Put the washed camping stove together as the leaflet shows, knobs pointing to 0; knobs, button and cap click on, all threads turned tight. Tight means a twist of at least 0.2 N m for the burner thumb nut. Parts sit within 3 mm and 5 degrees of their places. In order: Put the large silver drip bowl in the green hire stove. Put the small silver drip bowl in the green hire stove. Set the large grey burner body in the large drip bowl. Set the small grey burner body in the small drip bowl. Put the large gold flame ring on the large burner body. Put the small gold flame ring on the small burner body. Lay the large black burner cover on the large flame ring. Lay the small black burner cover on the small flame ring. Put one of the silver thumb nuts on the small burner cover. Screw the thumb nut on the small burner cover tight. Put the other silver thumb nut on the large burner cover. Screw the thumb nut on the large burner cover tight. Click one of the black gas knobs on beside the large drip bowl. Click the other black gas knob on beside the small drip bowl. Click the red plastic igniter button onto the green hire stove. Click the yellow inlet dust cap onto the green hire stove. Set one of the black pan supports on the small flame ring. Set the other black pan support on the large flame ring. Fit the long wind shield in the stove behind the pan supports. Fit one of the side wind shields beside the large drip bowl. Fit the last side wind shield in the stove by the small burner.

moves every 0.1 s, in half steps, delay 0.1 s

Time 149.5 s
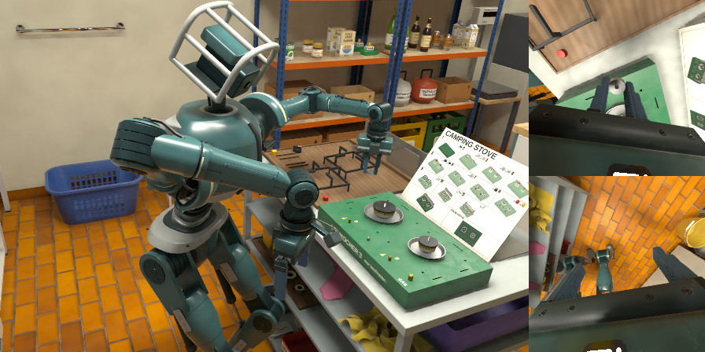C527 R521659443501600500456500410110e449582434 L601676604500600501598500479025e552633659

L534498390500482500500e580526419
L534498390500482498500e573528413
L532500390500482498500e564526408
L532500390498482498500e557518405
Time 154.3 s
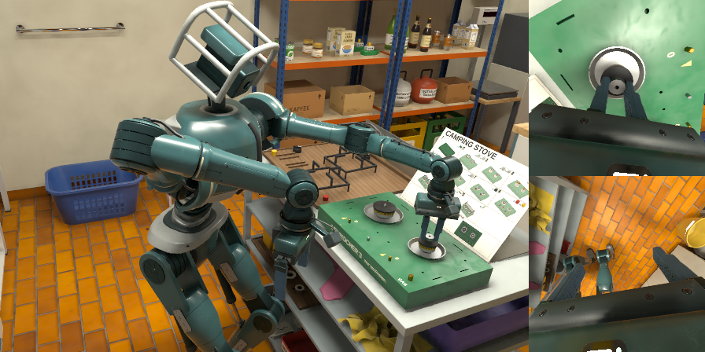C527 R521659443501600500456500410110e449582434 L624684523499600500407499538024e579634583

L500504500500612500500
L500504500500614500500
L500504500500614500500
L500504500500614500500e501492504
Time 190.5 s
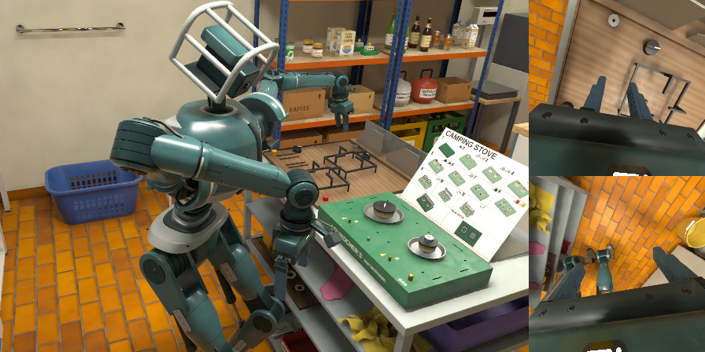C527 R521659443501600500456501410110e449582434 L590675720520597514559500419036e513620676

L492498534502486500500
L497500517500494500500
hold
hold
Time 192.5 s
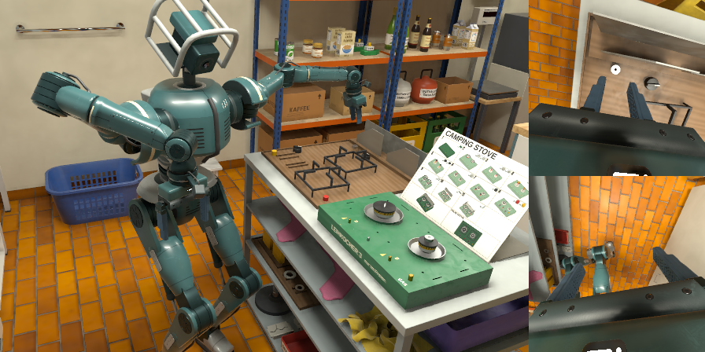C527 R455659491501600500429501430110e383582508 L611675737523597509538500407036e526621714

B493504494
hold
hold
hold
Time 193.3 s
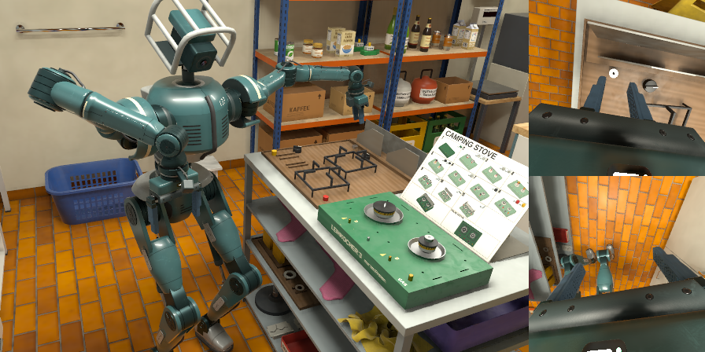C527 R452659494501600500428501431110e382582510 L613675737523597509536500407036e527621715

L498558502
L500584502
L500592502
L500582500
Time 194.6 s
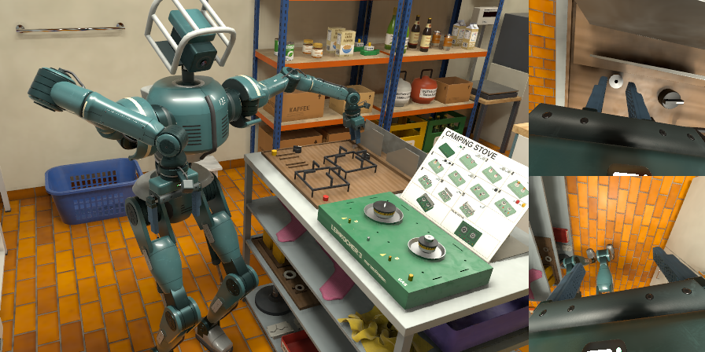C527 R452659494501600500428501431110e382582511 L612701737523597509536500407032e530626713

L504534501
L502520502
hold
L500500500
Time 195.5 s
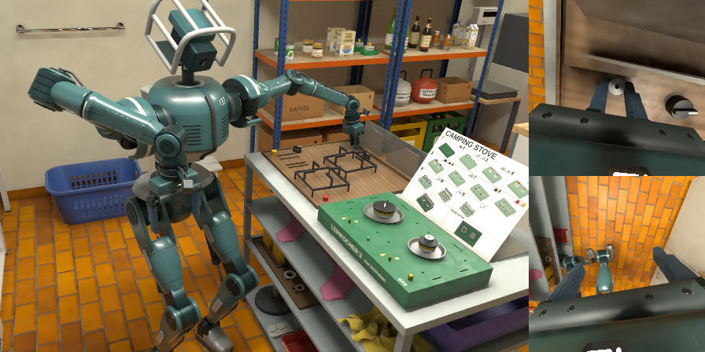C527 R452659494501600500428500431110e382582511 L613707737522597509537500407025e533628712

L500496500
L500474500
L500446498
L499418494
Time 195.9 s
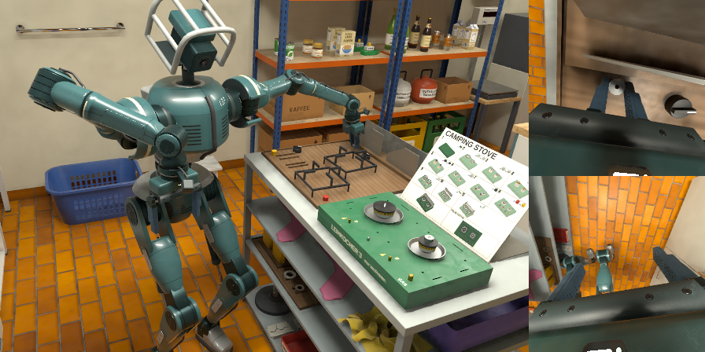C527 R453659494501600500428500431110e382582511 L613704737522597509537500407025e531626713

L499402484
L499400462
L500412435
L497438413
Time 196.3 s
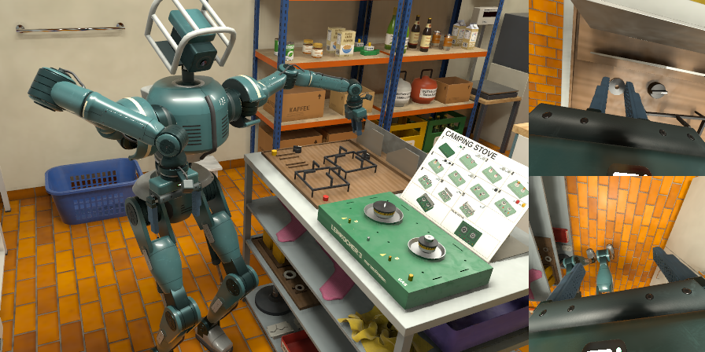C527 R452659494501600500428500431110e382582511 L612684732522597509537500407025e526621716

L496462395500500500500
L494484387
L494494383e507502497
L494500385
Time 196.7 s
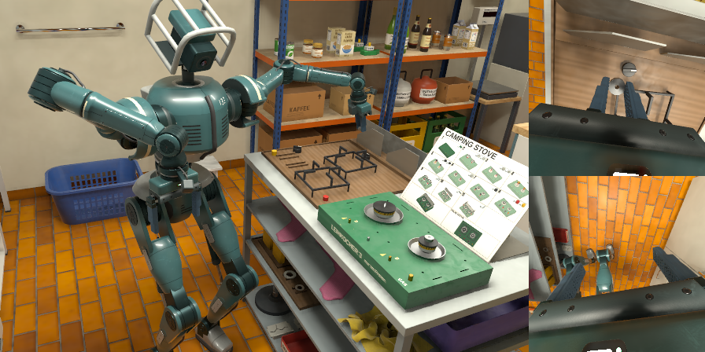C527 R452659494501600500428500431110e382582511 L611677710523597510537501407025e525619716

L496500385498498500500
L494500385
L494498383
L494500385
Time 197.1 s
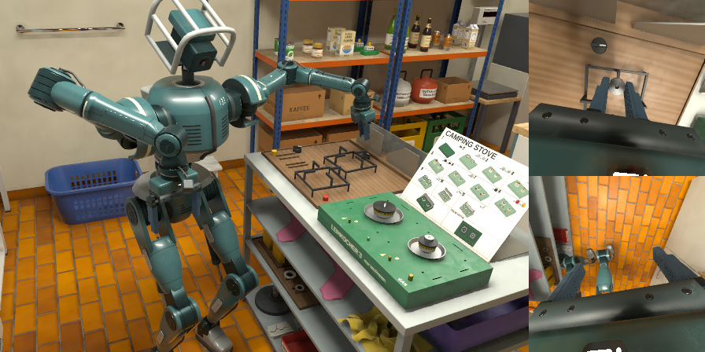C527 R452659494501600500428500431110e382582511 L610677686522597510538501408025e531620712

L494500385
L494500385
L496498385
L494498387
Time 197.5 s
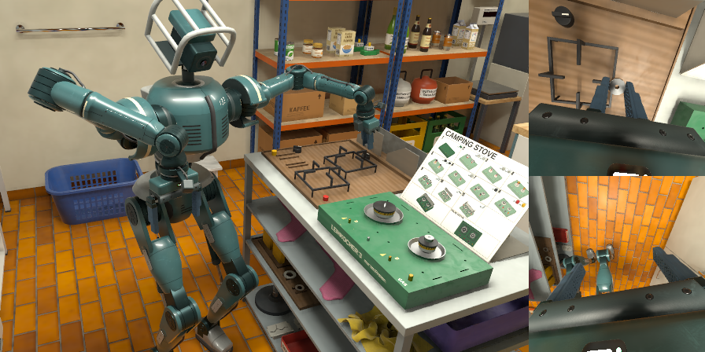C527 R452659494501600500428500431110e382582511 L609676662522597510538501408025e541624705

L494498387500498500500
L494498387
L496500385
L496500385
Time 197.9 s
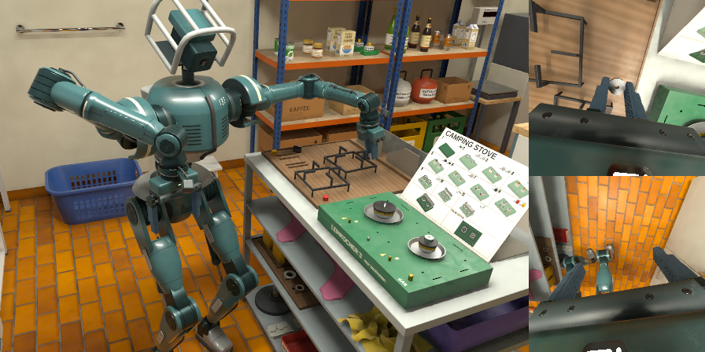C527 R452659494501600500428500431110e382582511 L608676638522597510539501408025e553630692

L496498385e548518420
L494498385e544516410
L494498385500500498500e537512409
L494500385e532516402
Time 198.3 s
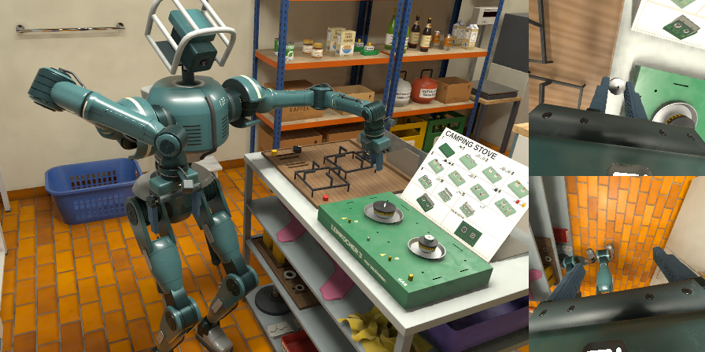C527 R452659494501600500428500431110e382582510 L607676614522597510539501408025e562634673

L496498385e525512399
L494498387498498500500
L494498387
L495500389
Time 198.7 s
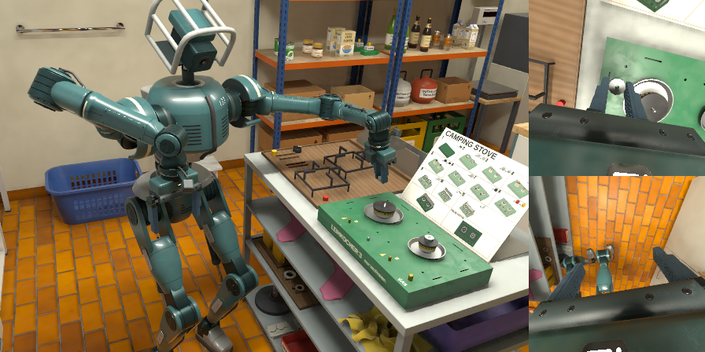C527 R452659494501600500428500431110e382582511 L605675591521597510540500408025e567636651

L496500395500500498500
L497510419
L498518449
L500516478
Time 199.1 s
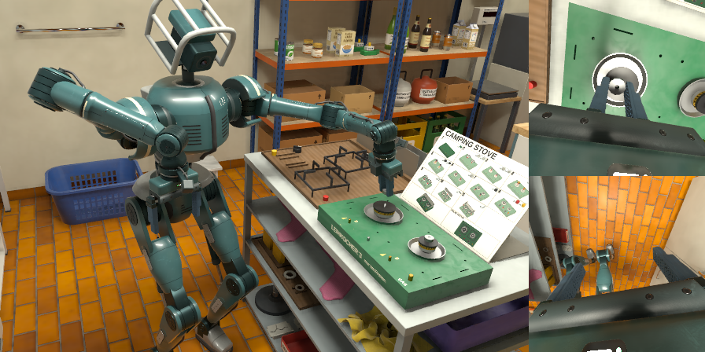C527 R452659494501600500428500431110e382582510 L604677571522597510541501409025e565637634

hold
L500502500
hold
hold
hold
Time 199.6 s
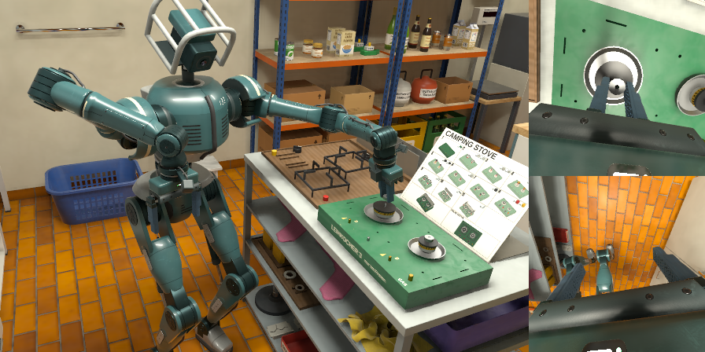C527 R452659494501600500428500431110e382582510 L604678569522597510540500409025e565637633

L500504502
L498508502
L498512502
L498510502
L498506502
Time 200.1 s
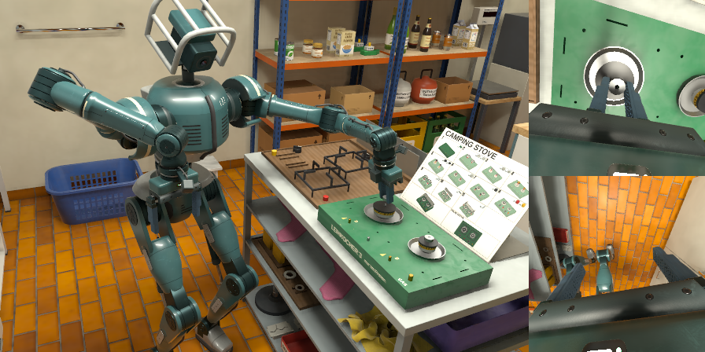C527 R452659494501600500428500431110e382582510 L604680570522597510540500409025e565638634

L498502500
L500506500
L500510500
L500514500
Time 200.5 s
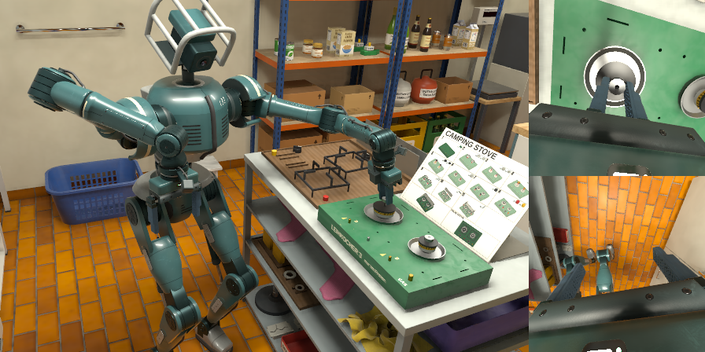C527 R452659494501600500428501431110e382582510 L604681570522597510540500409025e565639635

L500514500
L500510500
hold
hold
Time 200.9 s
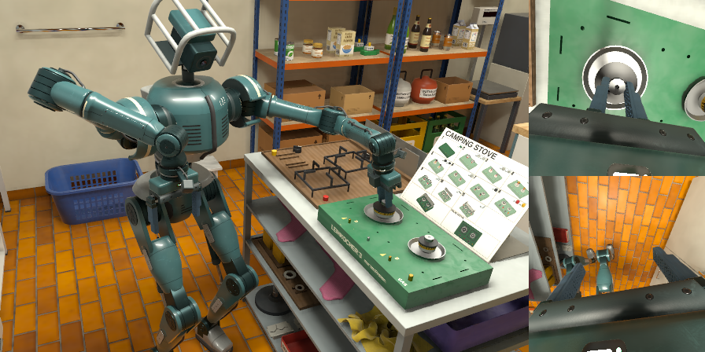C527 R452659494501600500428500431110e382582510 L604684570522597510540500409025e565640635

L500500500502500498510
L500500500502500498509
L500500498500500500500
hold
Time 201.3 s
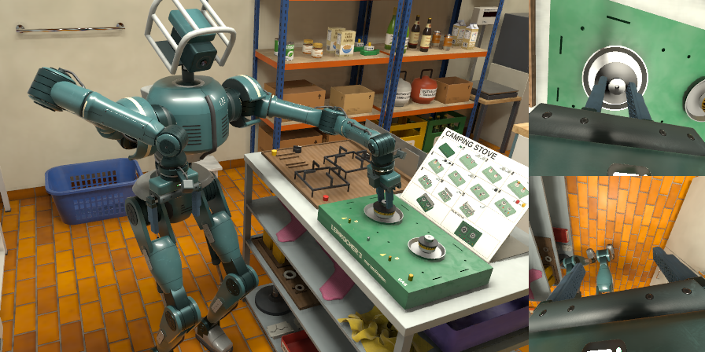C527 R452659494501600500428500431110e382582510 L604684570523597511540500409034e565640634

L500500500
L500500500498500502500
L500500500497500507500
L500500500494500513500
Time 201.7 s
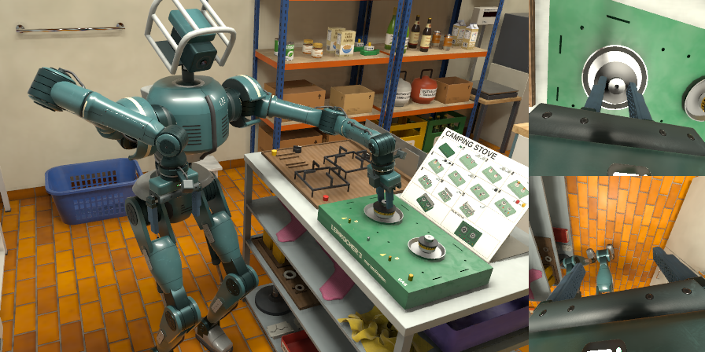C527 R452659494501600500428500431110e382582510 L604684570521597510540500409034e565640634

L498498500491500518500
L500498500490500520500
L500500500490500522500
L500500500492500520500
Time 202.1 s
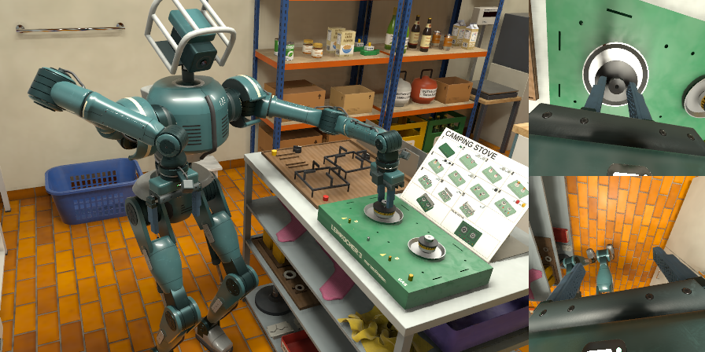C527 R452659494501600500428500431110e382582510 L604683570509600504540500408034e565640634

L500502500494500513500
L500502500497500507500
hold
hold
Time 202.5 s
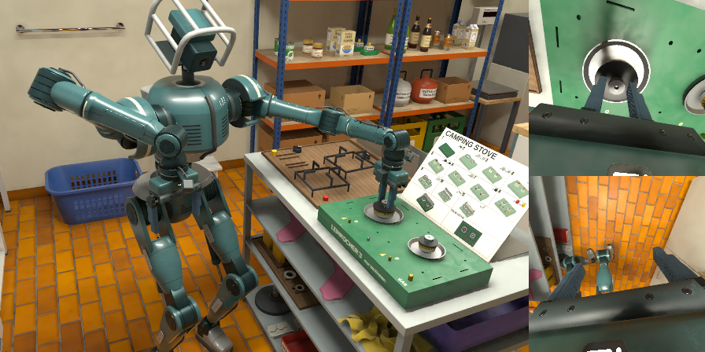C527 R452659494501600500428500431110e382582510 L604684570500600500540500408034e565640633

L500500500500500500466
hold
hold
hold
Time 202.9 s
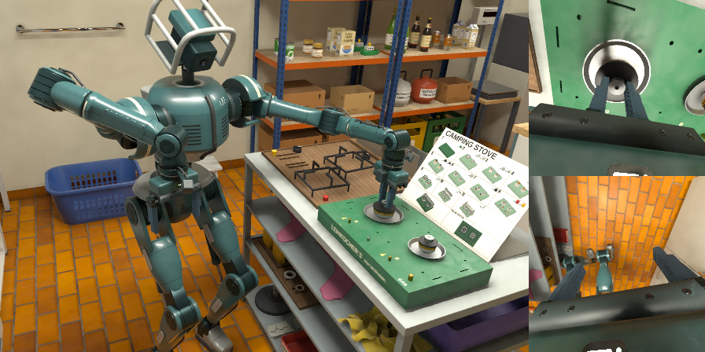C527 R452659494501600500428500431110e382582510 L604684570500600500540500408025e565640633

hold
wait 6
L502502498500508500500
L502502498500544500500e500492502
L502502498500584500500
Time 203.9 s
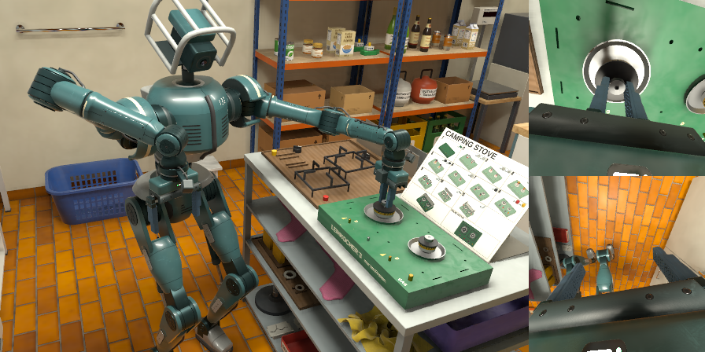C527 R452659494501600500428500431110e382582510 L604684570500600500529500404025e565639633

L500502498500608500500
L500502498500614500500
L500502498500614500500
L500502498500614500500e504490497
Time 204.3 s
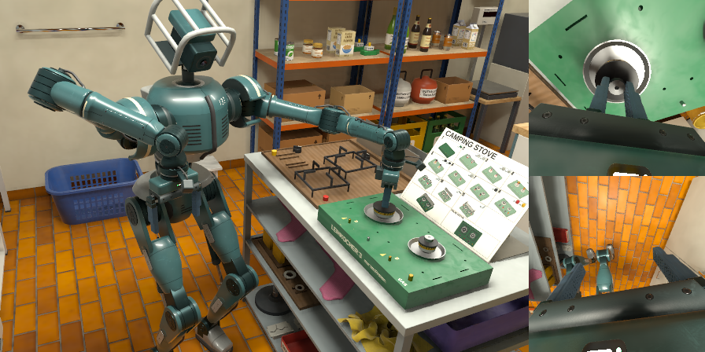C527 R452659494501600500428500431110e382582511 L604684570500600500453500412025e565638634

L500502498500612500500
L500502498500612500500
L500502498502614500500
L500502498502614500500
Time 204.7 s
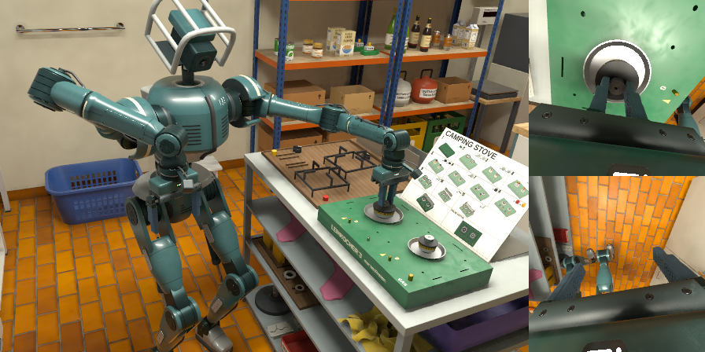C527 R452659494501600500428500431110e382582511 L604684570500600500404500472025e565637634

L500502498500614500500
L500502498500612500500e502494500
L500502498500614500500
L500502498500612502500
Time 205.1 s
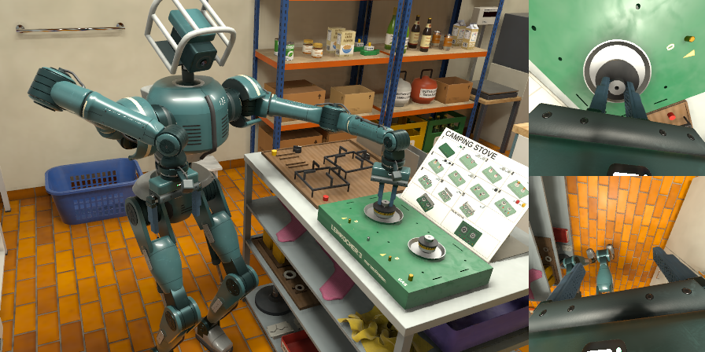C527 R452659494501600500428500431110e382582510 L604684570501600500414500550025e566636634

L500502498500612502500
L500502498500612500500e501494504
L500502498500614500500
L500502498500612500500
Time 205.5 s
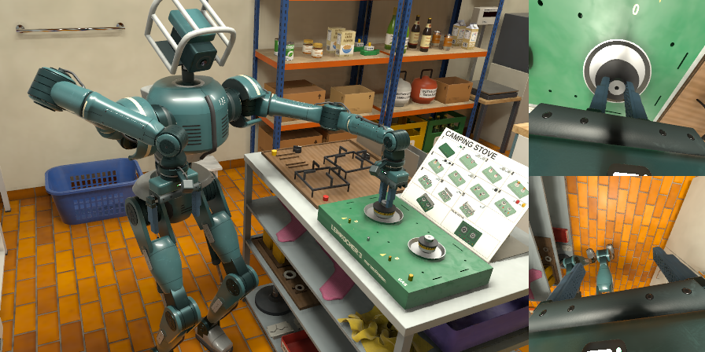C527 R452659494501600500428500431110e382582511 L604684570500600500476500597025e566635635

L500502498500612500500
L500502498500612500500
L500502498500612500500e502490500
L500502498500606500500
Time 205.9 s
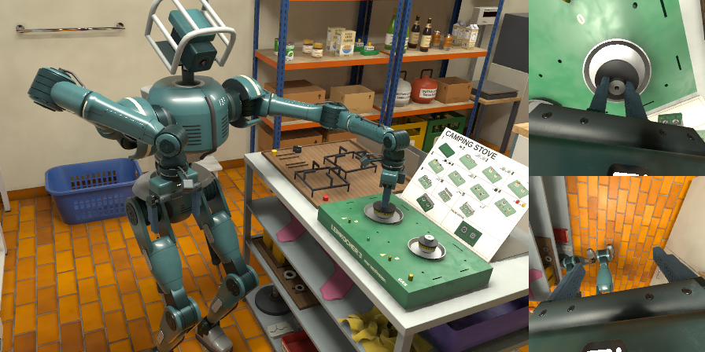C527 R452659494501600500428500431110e382582511 L604684570500600500554500584025e566635635

L500502498500568500500
L500502498502528500500
hold
hold
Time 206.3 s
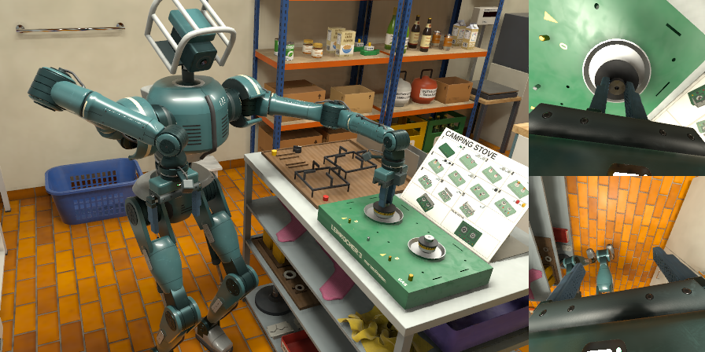C527 R452659494501600500428500431110e382582510 L604684570500600500577500564025e566634635

L500502498500498500510
L500502498500498500508
hold
hold
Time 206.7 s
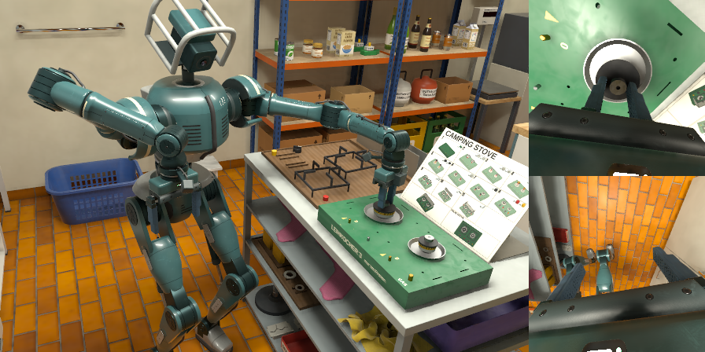C527 R452659494501600500428500431110e382582510 L604684570500600500576500564033e566634635

L500502502500492500500
L500502502500454500500
L500500500500412500500
L500498500500390500500
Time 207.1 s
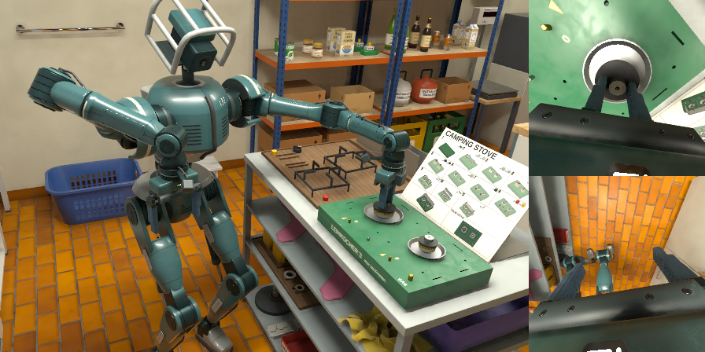C527 R452659494501600500428500431110e382582510 L604684570500600500553500585033e566635635

L500498500500386500500
L500500500500386500500e500498500
L500500500500386498500
L502500500500386498500
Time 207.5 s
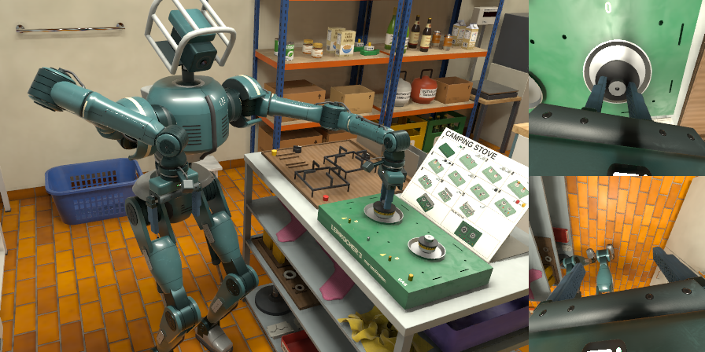C527 R452659494501600500428500431110e382582511 L604684570500600500474500597033e566635635

L500500500500384500500
L500500500498386500500
L500500500498386500500
L500500500500384500500e500500498
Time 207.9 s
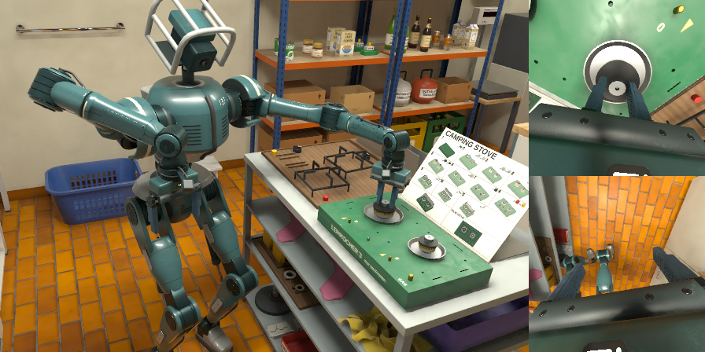C527 R452659494501600500428500431110e382582511 L604684570500600500411500547033e565637635

L500500500500386500500
L500498500500386500500
L500500500500386500500
L500500500500384500500e500498500
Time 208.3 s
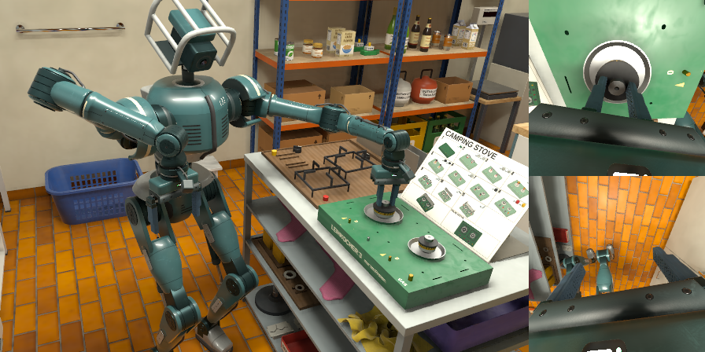C527 R452659494501600500428500431110e382582510 L604684570500600500406500467033e565637634

L500500500500386500500
L500498500498386500500
L500500500498386500500
L500500500500386500500
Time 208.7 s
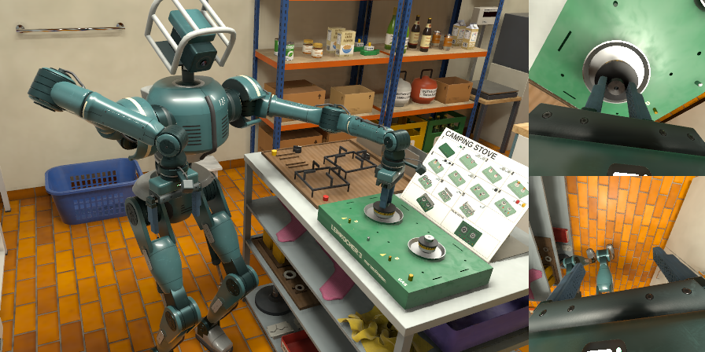C527 R452659494501600500428500431110e382582511 L604684570500600500460500408033e565638634

L500500500500386500500
L500500500500386500500
L500500500500386500500e498504500
L500500500500384500500
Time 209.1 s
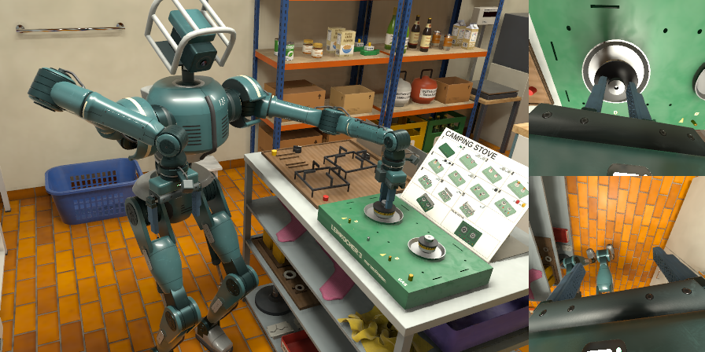C527 R452659494501600500428500431110e382582511 L604684570500600500540500408033e565639633

L500500500500386498500
L500500500500386498500e500506498
L500500500500386500500
L500498500498384500500
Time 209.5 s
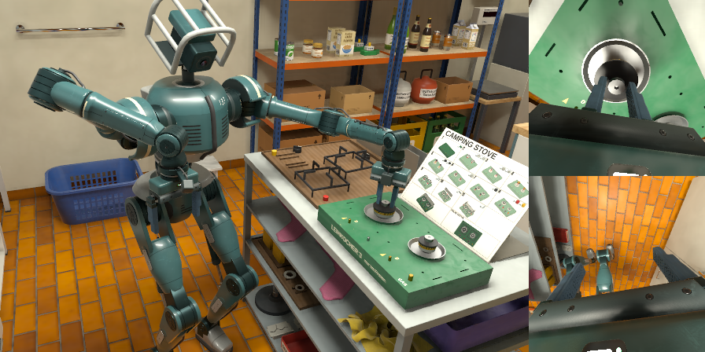C527 R452659494501600500428500431110e382582511 L604684570500600500594500467033e565641633

L500500500498392500500e500504500
L500500500500432500500
L500500500500474500500
hold
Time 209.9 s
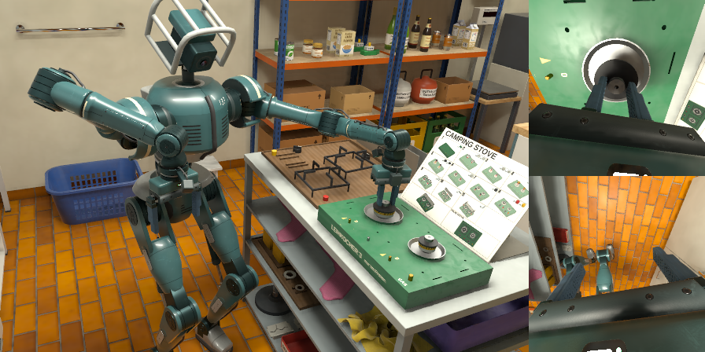C527 R452659494501600500428500431110e382582511 L604684570500600500598500518033e565641633

hold
L500500500500500500467
hold
hold
hold
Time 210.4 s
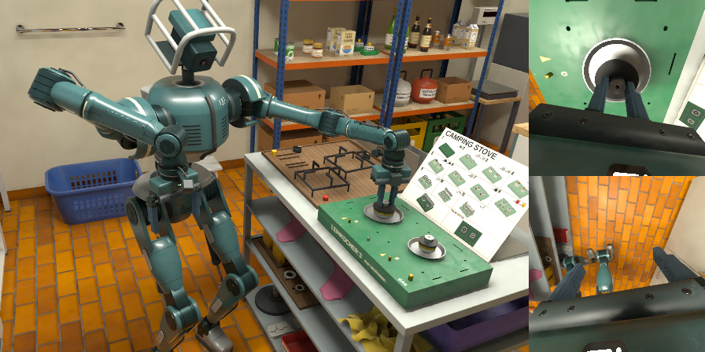C527 R452659494501600500428500431110e382582511 L604684570500600500598500518024e565641633

L500500500500508500500
L500500500500546500500
L500500500502588500500
L500500500502610500500
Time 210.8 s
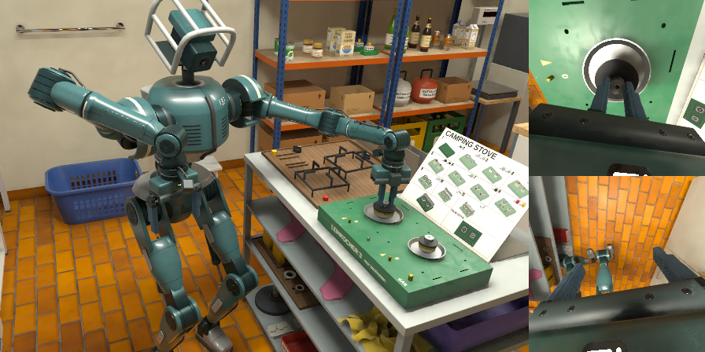C527 R452659494501600500428500431110e382582511 L604684570500600500600500496023e565641633

L500500500500614500500e503490504
L502500500500614500500
L502500500500614500500
L502500500500614500500
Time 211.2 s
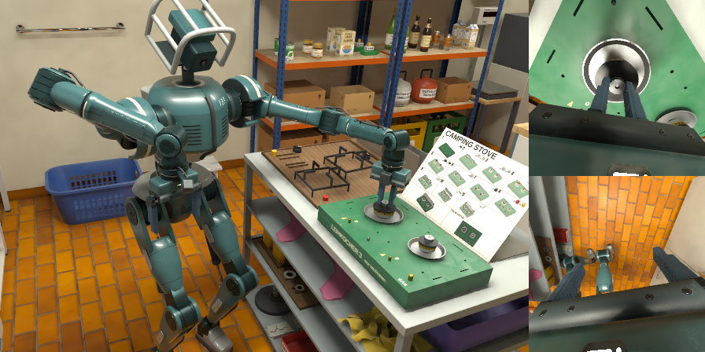C527 R452659494501600500428501431110e382582511 L604684570500600500566500425023e565640634

L502502500500614500500
L502502500500616500500e502490502
L502502500502616500500
L502502500502614500500
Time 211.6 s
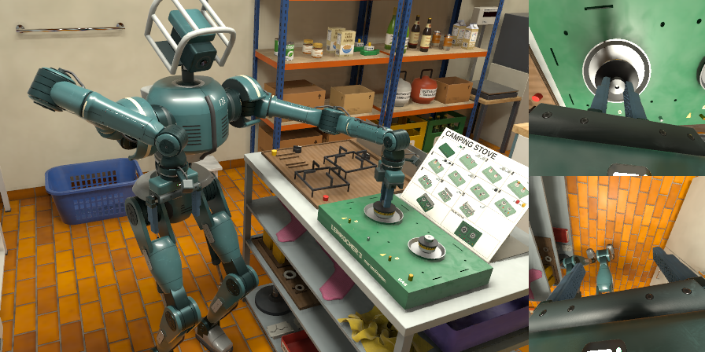C527 R452659494501600500428501431110e382582511 L604684570500600500489500401023e565638634

L502502498500614500500
L502502498500614500500
L502502498500614500500e500490502
L502502498500614500500
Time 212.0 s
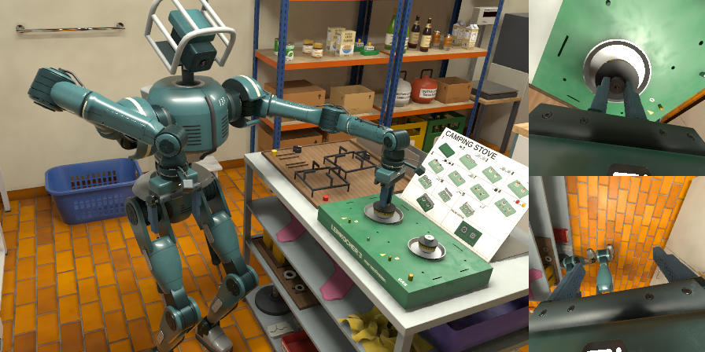C527 R452659494501600500428500431110e382582511 L604684570500600500420500440023e565637635

L502502498502614500500
L502502498502616500500
L501502496500616500500
L499502496500616500500
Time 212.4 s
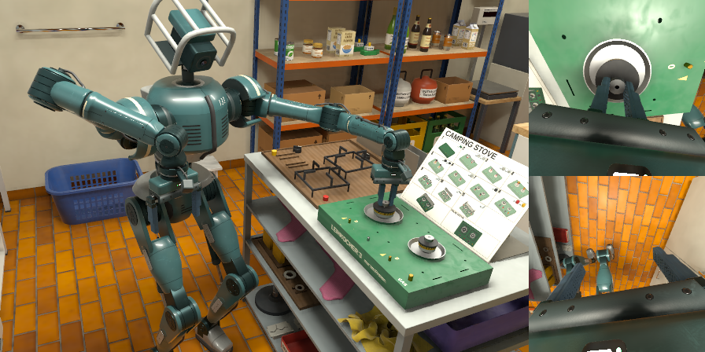C527 R452659494501600500428500431110e382582511 L604684570500600500402500518023e565637634

L499502496500614500500e500492502
L499502496500616500500
L500502498500614500500
L500502498500614500500
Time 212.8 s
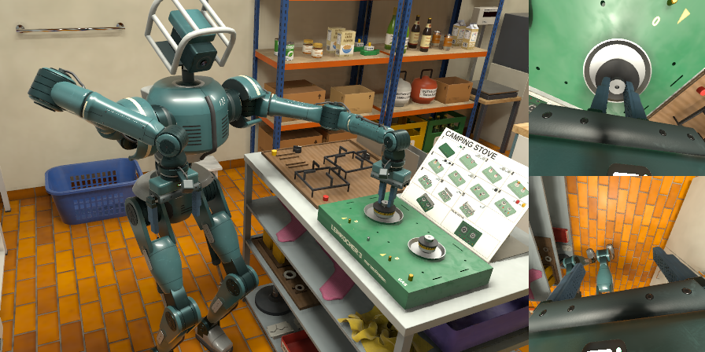C527 R452659494501600500428500431110e382582511 L604684570500600500446500584023e566635635

L500502498500614500500
L498502498500616500500
L498502498500614500500e502492500
L498502498502616500500
